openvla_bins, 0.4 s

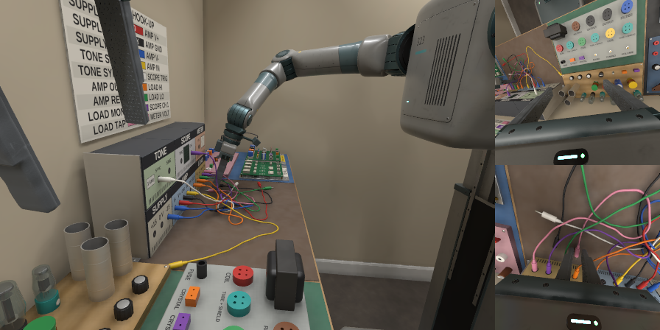R -114 71 955, -34 90 26, 1 28 -96, 20. L -137 -19 241, -3 81 58, -17 57 -81, 128. Base. Camera 367, 3 -96 -28

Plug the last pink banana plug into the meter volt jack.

127 132 129 128 128 128 40 128 128 128 128 128 128 255 128 128 128
